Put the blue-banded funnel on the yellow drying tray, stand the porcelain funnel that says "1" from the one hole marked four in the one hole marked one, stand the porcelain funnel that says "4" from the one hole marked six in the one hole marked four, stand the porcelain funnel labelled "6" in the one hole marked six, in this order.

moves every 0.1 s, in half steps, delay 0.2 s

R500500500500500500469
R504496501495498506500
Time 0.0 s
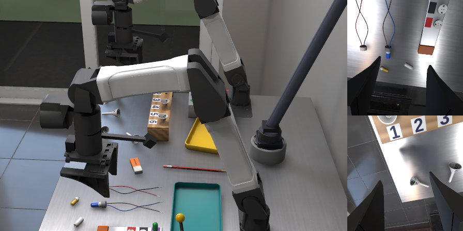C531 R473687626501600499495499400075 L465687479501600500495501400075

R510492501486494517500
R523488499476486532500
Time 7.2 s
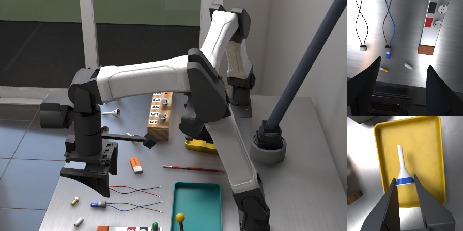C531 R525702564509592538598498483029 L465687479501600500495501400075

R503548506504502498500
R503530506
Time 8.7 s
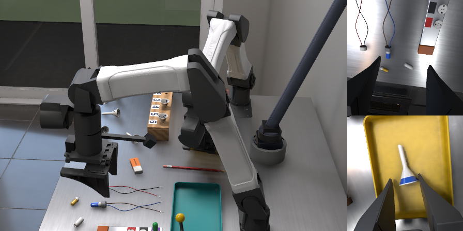C531 R524710564509592539598498482042 L465687479501600500495501400075

R497474500499502501500
R494444497496502504503
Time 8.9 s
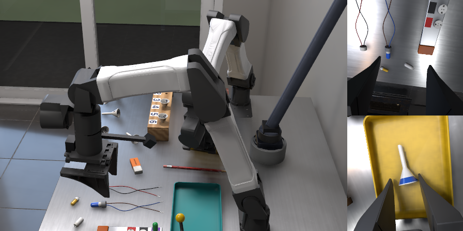C531 R524710564509592539598498482042 L465687479501600500495501400075

R489430500490512510500
R483432506485522519500
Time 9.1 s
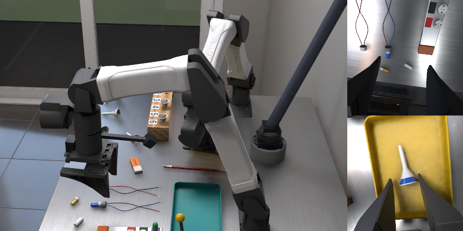C531 R524709565509591540598498482043 L465687479501600500495501400075

R471438519480538528500
R460446534474548533500
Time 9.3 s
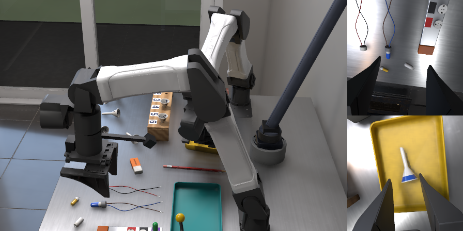C531 R524704565509592537598499479045 L465687479501600500495501400075

R452458548474554536500
R449468554474556536500
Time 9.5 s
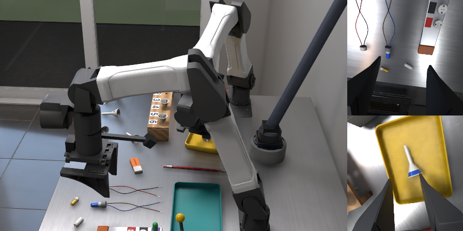C531 R521699566505595530595506468045 L465687479501600500495501400075

R449476557474558536500
R448478558473560538500
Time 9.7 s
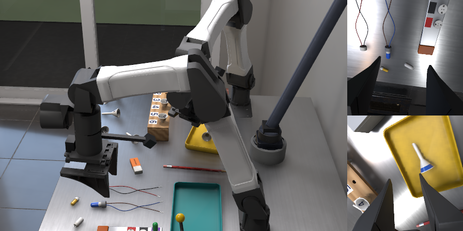C531 R517695570499598522587512452045 L465687479501600500495501400075

R447482560473560538500
R445484558473558538500
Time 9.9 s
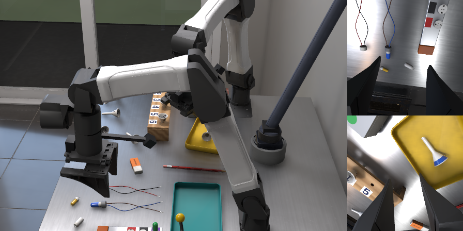C531 R514694573494598517579515441045 L465687479501600500495501400075

R445490558474558536500
R445492555474560536500
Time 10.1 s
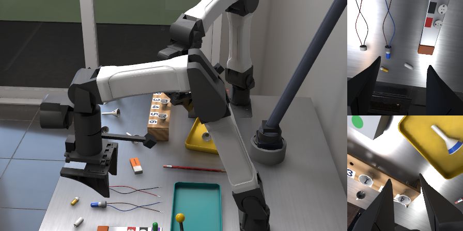C531 R509693578485598510566517427045 L465687479501600500495501400075

R446496554474560536500
R451498552474558536500
